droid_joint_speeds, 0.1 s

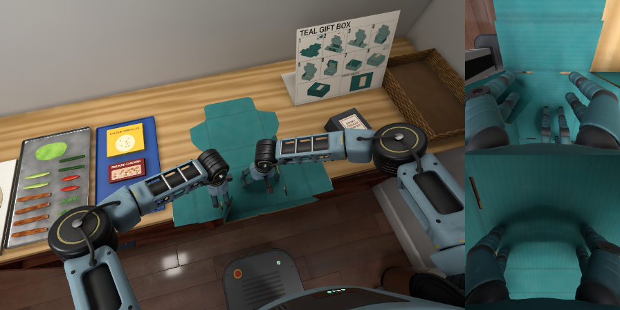R joints 80 14 -116 79 -95 61 159, 462 -45 875, 0 0 -100, 1 100 0, 108, tips 19 -62 131, 19 62 131, -19 62 131, -19 -62 131. L joints 80 33 -107 97 -100 70 66, 437 114 920, -3 1 -100, 100 -2 -3, 75, tips 18 45 131, 19 -45 131, -19 -45 131, -19 46 131. Torso joints 818. Base. Camera 215 104 1681, 41 -8 -91, -23 -97 -2

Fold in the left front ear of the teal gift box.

[0.00, 0.00, 0.00, 0.00, 0.00, 0.00, 0.00, 0.07, 0.001, 0.001, -0.010, 0.000, 0.000, 0.000, 0.000, 0.000, 0.000, 0.000, 0.000, 0.000, -0.09, -0.15, -0.04, 0.02, -0.11, -0.04, 0.21, 0.33, 0.000, 0.000, 0.000, 0.000, 0.000, 0.000, 0.000, 0.000, 0.000, 0.000, 0.000, 0.000, 0.000, 0.000, 0.000, 0.00]
